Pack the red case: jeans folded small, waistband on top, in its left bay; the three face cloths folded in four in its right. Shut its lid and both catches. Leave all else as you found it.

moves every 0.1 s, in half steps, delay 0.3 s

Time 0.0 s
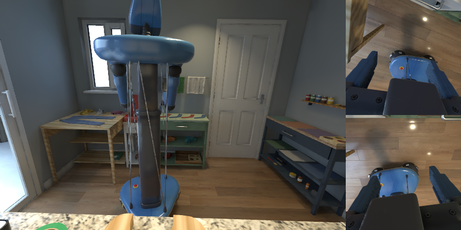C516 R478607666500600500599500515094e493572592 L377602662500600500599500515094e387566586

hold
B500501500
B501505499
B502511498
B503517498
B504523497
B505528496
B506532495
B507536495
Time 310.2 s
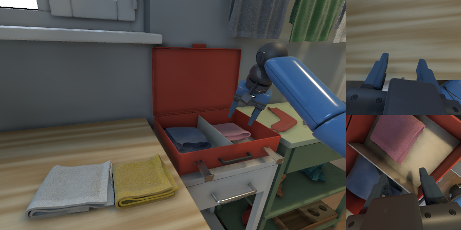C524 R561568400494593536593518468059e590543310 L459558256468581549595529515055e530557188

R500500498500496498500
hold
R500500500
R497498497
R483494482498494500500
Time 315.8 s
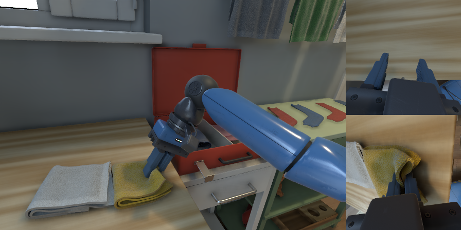C524 R490583343453587483582550529011e573544297 L459558256468581549595529515055e530557188

hold
R494480499506502499500
R491460496513504497500
R487452495515506495500
R485454495518506494500
R483454494518508494500
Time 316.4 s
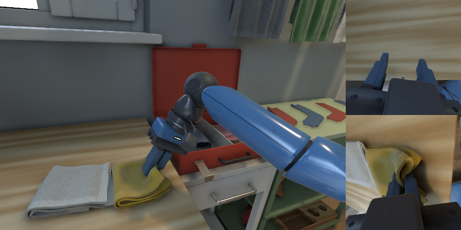C524 R489579343454588488583547531011e573544296 L459558256468581549595529515055e530557188

R485458493516508493500
R491474496509506496500
R496490499
hold
hold
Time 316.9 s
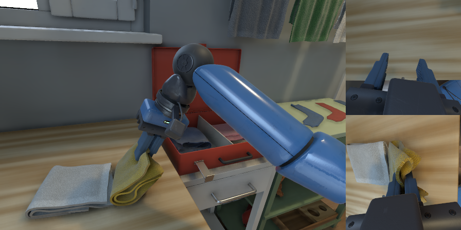C524 R485568341459591503587538531010e568543294 L459558256468581549595529515055e530557188

hold
hold
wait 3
R496480499505506495500
R490460500510512492500
R489448502515518489500
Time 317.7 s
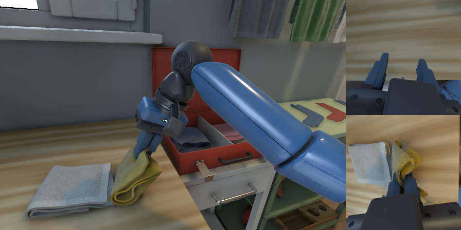C524 R485568341459591503587538531010e568543294 L459558256468581549595529515055e530557188

R497448505515524489500
R510454512510530492500
R524466520504532499500
R541474529502534502500
R553478538500536502500
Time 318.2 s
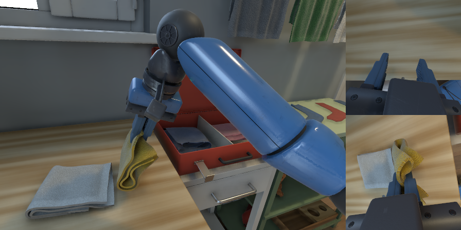C524 R484555343469593520595528517009e561540294 L459558256468581549595529515055e530557188

R560482542500536500500
R564488543500536500500
R564492545502534502500
R561496546501532504500
R562498553499530506500
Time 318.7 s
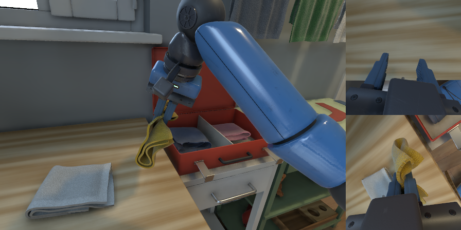C524 R498550353476592529595529486009e565541296 L459558256468581549595529515055e530557188

R563500557498530508500
R566502562498530508500
R567500566498528508500
R568498570498528508500
R570498573500530508500
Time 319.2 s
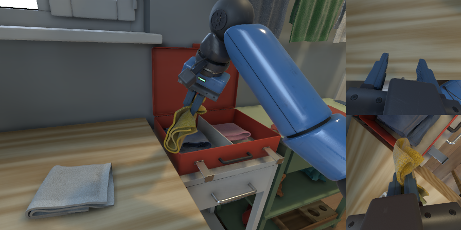C524 R516550367479591535585534460009e573543300 L459558256468581549595529515055e530557188

R568500574500530508500
R566500574498528508500
R564500573498526510500
R562500573500526510500
R561502575500524508500
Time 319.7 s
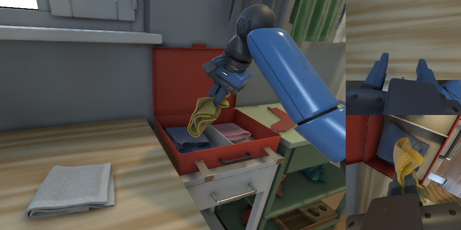C524 R535550387482590539569540440009e580542308 L459558256468581549595529515055e530557188

R563506577498524508500
R563512577498522508500
R560516579498522508500
R553518577498522510500
R541520575500522510500
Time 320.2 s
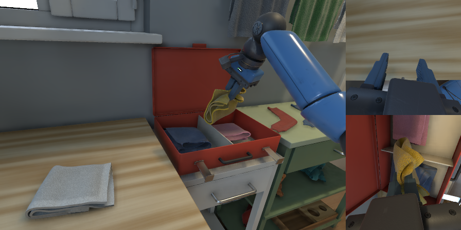C524 R552551408484590541551543426009e586537318 L459558256468581549595529515055e530557188

R526528569500520508500
R515536563499516506500
R503542550499512504500
R498540536499508504500
R496524518
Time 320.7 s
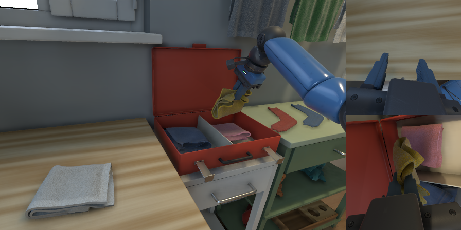C524 R562559428484589542534545417009e590529329 L459558256468581549595529515055e530557188

hold
hold
hold
R498500500500502500500
R500500500
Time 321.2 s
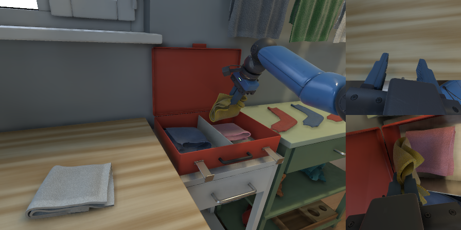C524 R562565433484589542531545416009e590526331 L459558256468581549595529515055e530557188

hold
hold
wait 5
R501510506
R501524513
R501536513498502502500
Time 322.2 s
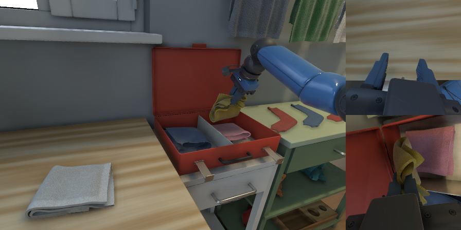C524 R562565433485589543530545416009e590526331 L459558256468581549595529515055e530557188

R503542505496502499500
R506540489494502499500
R510536474492500498500
R515530460490500498500
R516526454489502495500
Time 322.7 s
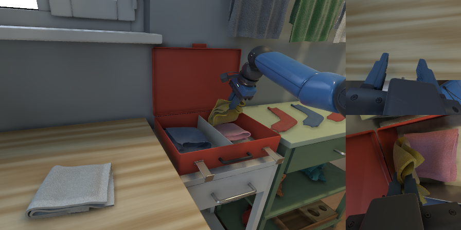C524 R563572435485590541530544415009e590524333 L459558256468581549595529515055e530557188

R516528456489502495500
R515534460489500495500
R513540468487500495500
R509542477487500495500
R503538488
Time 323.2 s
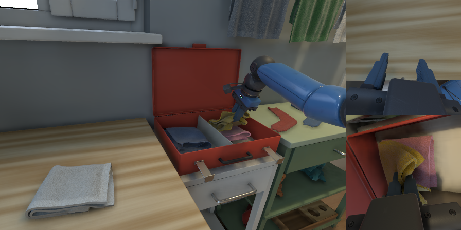C524 R567582424488594533531535412009e592531326 L459558256468581549595529515055e530557188

R498528500496500499500
R499514504
hold
hold
hold
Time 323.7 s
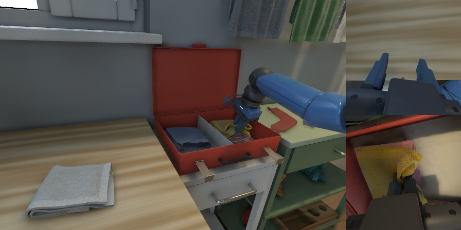C524 R568591420491596526532527409009e592530328 L459558256468581549595529515055e530557188

hold
R501502494500500500511
R502498490500500500524
R505498489498500500500
R505498487494500499537
R505498487493500496500
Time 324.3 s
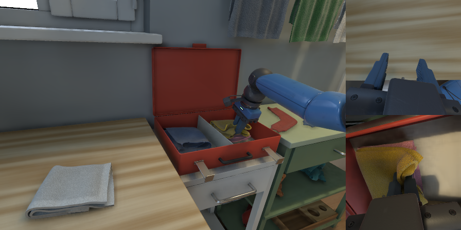C524 R568591420490596526532528410009e592532326 L459558256468581549595529515055e530557188

R505496487493500496525
R505498487491500496500
R505498487491500496511
R505496489492500498500
R505494489
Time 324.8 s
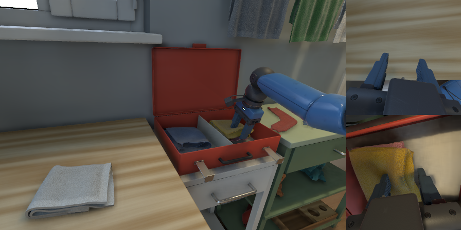C524 R569590416492597521533522408057e592532326 L459558256468581549595529515055e530557188

R504486491498500500500
R502478492
R498468491502494498500
R497458487506486499497
R494446482510480500500
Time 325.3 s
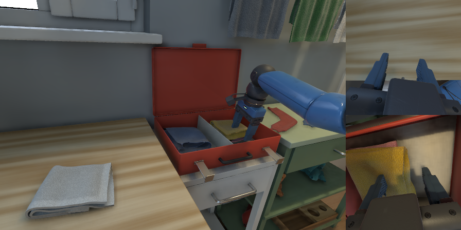C524 R570589413494598516533518407068e592532326 L459558256468581549595529515055e530557188

R491442475513476499500
R491452475511472494500
R491468477510468492500
R491478477508468490500
R489480477509468488497
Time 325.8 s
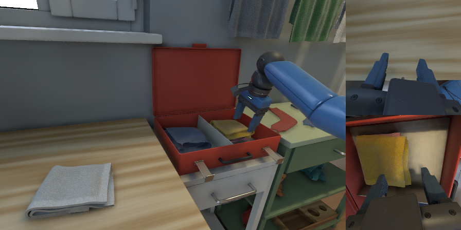C524 R569575408492597524548525416065e592538319 L459558256468581549595529515055e530557188

R489480477507466487500
R488482479506466489500
R488486479506466489500
R488488481508468490500
R485490482509468488500
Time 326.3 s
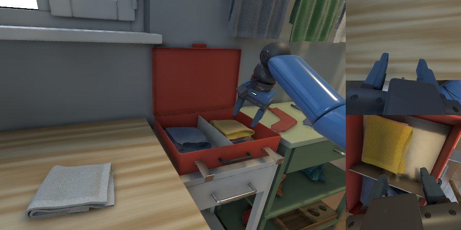C524 R566569403494595529574524438062e591541313 L459558256468581549595529515055e530557188

R485492482507468487497
R487494487506474491500
R492498490505480495500
R495500495503488497500
hold
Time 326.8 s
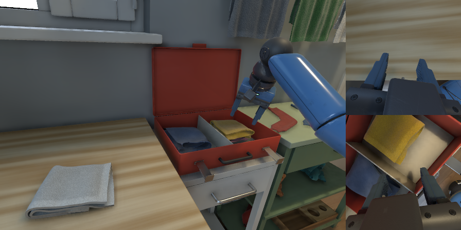C524 R562566397494594534592518465062e590544309 L459558256468581549595529515055e530557188

hold
hold
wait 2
R481496484498496500500
R460492467496490499497
R439490452496482499500
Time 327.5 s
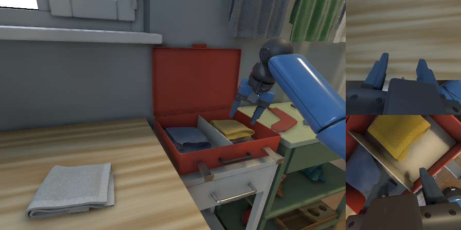C524 R561566397494593535595517472059e590544308 L459558256468581549595529515055e530557188

R423492442494478499500
R417494439494476499500
R417494439494476499500
R417496439492476498496
R414496442492476498494
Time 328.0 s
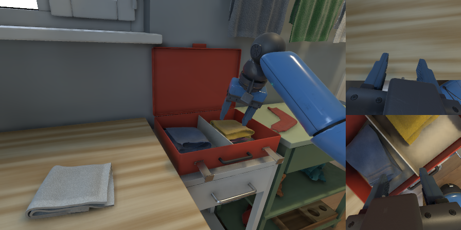C524 R546564385490595531598515485057e584545304 L459558256468581549595529515055e530557188

R416498445494476499500
R416500445494478499500
R416502445492482498500
R414504446490486500496
R413508448487488501500
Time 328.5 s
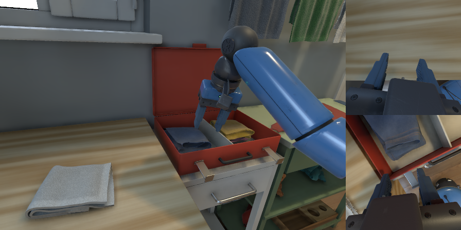C524 R523563370486596523599513507050e575543301 L459558256468581549595529515055e530557188

R415510450487488501500
R415514448490488500500
R413518448490490500496
R413522450489490502500
R414526452489488502500
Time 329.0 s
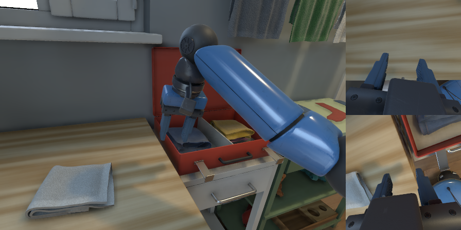C524 R499565355484598511597513518046e563537301 L459558256468581549595529515055e530557188

R414528454489488502500
R413528456489490502500
R428524464491492502500
R448520474494494501497
R474510488496496501500
